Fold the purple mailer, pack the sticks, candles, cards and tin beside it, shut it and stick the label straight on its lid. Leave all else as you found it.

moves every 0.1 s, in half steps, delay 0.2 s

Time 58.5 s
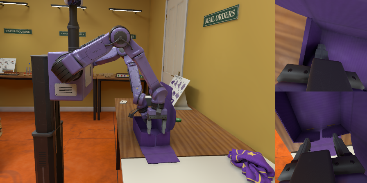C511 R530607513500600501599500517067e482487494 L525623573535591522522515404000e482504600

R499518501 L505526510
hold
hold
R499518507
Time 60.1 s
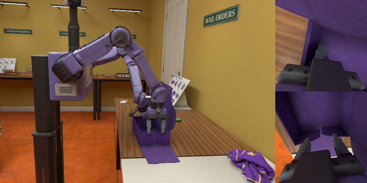C511 R529607516500600500598500518066e482487496 L525622574534592522523515404000e482503602

R499530499 L505502515
hold
hold
L503516514
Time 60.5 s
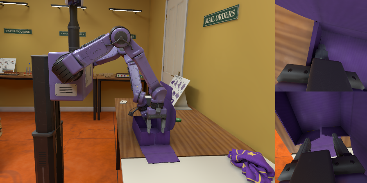C511 R529607516500600501598500518065e482487496 L525621576534592522523515404000e482501603

L503528514
R499526499 L505534513e508526497
R499522501 L503536511e510530498
R497520500 L503532511
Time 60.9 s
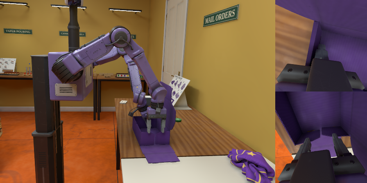C511 R529607516500600501598500517065e482487496 L525622576534591522523515404000e482502603

hold
R499520501
hold
hold
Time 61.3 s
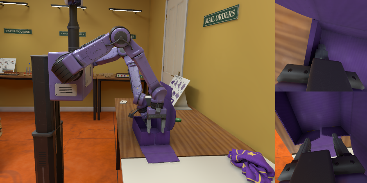C511 R529607516500600500598499517065e482487496 L525624576533591523523516404000e483504603

R502484489499508501480
R506452473499518501463
R518446451500538500500
R519462436500558500484 L505522510
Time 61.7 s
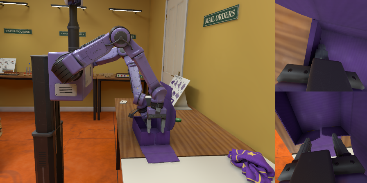C511 R528607516500600500599500517047e482487496 L525624577533591523523516404000e483504603

R520492423500572500500
R521506419500578500488
R523514417500578500500
R521522419499578501500
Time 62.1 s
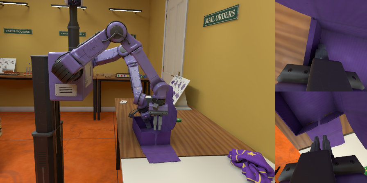C511 R530600506500600500599500488012e478482492 L525624577533592523523516404000e483504603

R520534420497578500500
R520546423497578500500
R519554424496578499500
R520558426497578497500
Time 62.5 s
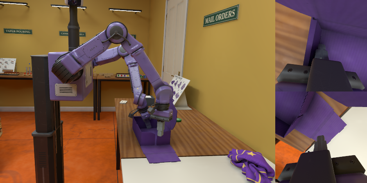C511 R533603491500600500584500445000e480484489 L525624577533592524523517404000e483504603

R519560424497578497500
R519558427497576497500
R516550439496566499500
R514540453497550500500
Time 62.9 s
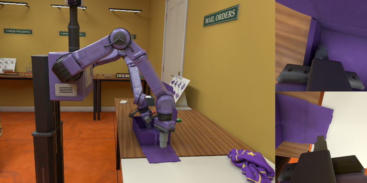C511 R536613476501600498545498411000e486494487 L525624577533592524523517404000e483504603

R509524473499530499500
hold
hold
hold
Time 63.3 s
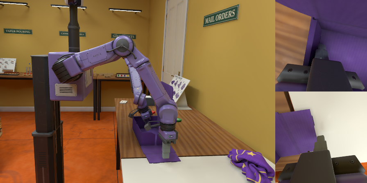C511 R538619469500600497520497402000e488498485 L525624577532592524523517404000e483504603

R503502503499500501500
hold
hold
R509524508
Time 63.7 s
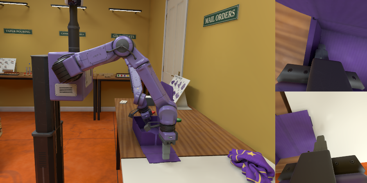C511 R537619468501600497518497402000e488498485 L525624577532592524523517404000e483504603

R513544512500498503500
R512554514
R507544512
R503526511
